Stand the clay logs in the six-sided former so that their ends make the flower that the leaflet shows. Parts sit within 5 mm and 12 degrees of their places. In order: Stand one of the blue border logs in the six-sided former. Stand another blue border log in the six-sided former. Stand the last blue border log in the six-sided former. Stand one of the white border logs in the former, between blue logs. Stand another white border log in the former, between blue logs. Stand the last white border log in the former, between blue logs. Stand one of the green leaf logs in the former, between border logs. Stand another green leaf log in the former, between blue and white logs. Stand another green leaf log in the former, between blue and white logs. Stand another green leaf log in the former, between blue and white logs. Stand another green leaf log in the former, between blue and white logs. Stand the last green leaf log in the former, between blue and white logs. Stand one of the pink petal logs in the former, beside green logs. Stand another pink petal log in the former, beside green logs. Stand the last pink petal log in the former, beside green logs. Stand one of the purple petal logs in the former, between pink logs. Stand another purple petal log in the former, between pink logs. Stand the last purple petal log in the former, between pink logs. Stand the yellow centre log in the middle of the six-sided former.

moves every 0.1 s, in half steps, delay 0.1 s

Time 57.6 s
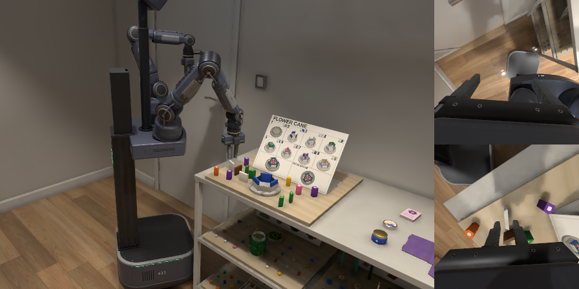C521 R526672649500600500592500540025e494551616 L459597779500600500532500405110e383533757

hold
hold
hold
R498500498
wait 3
R500516500
R500536500
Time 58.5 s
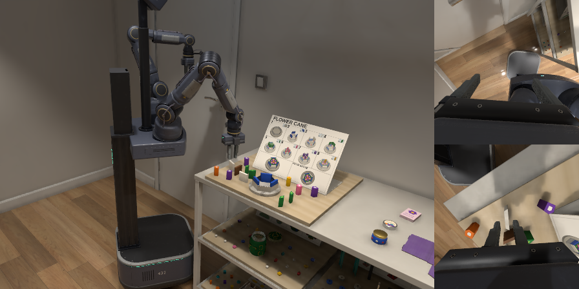C521 R526673649500600500592500540025e495551616 L459597779500600500532500405110e383533757

R500542500e530528499
R498532500e522522498
R498518500
hold
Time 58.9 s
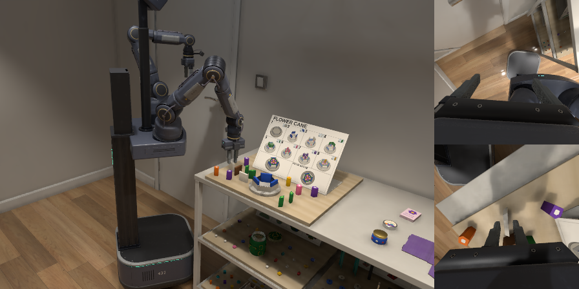C521 R526680649500600500592500540025e499556616 L459597779500600500532500405110e383533757

hold
hold
R498498500500500500482
hold
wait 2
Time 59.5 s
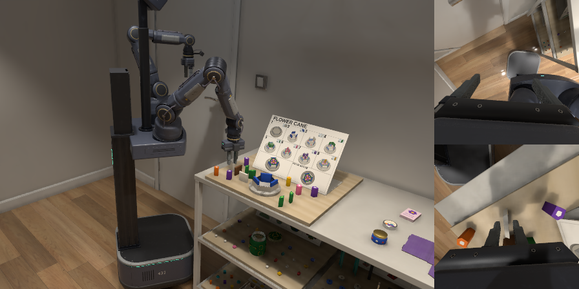C521 R526681649500600500592500540020e500556616 L459597779500600500532500405110e383533757

hold
hold
R498480498
R498448498500500498497
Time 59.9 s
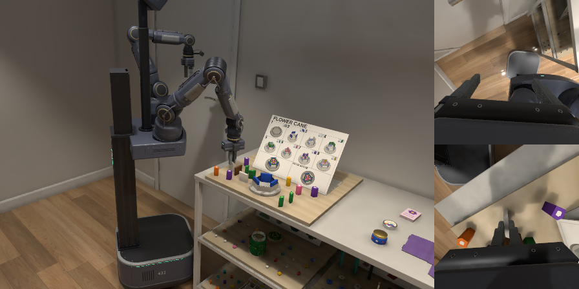C521 R526681649500600500592500540009e499555616 L459597779500600500532500405110e383533757

R500420496500504498500
R505406489500512500500
R517424470500532502500
R534460442500562500500
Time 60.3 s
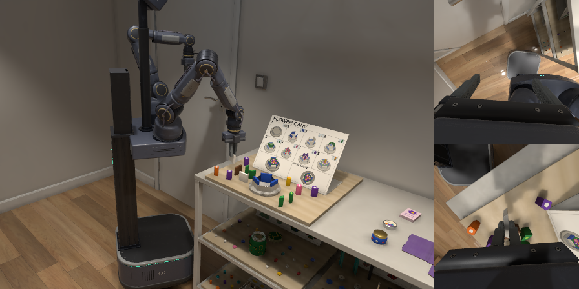C521 R527664647500600500594500535008e486546615 L458597779500600500532500405110e383533757

R543490421500582500500
R549500414500590500500
R549500414500590500500
R549500414500590500500
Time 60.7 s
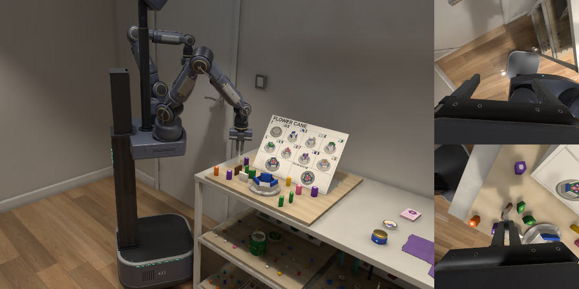C521 R537662631500600500597500477008e486547613 L459597779500600500532500405110e383533757

R547498416498588500500
R547498416498588500500
R547498416498588498500e521524486
R547498416498588498500
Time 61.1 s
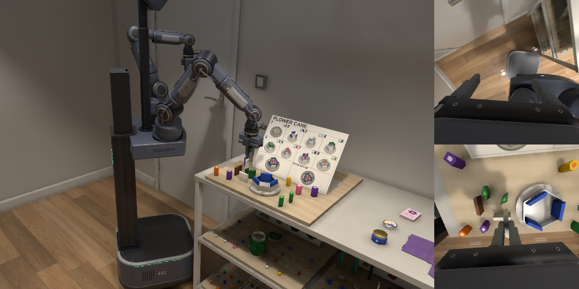C521 R546662616499600500569500428008e489550612 L459597779500600500532500405110e383533757

R547498414500590498500
R547498416500590500500
R542504423498582500500
R534512442498564498500
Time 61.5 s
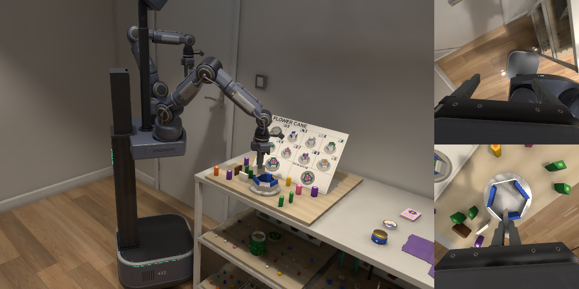C521 R557662595499600500503500400008e496558609 L459597779500600500532500405110e383533757

R520512466500540498500
R508506483500518498500
hold
hold
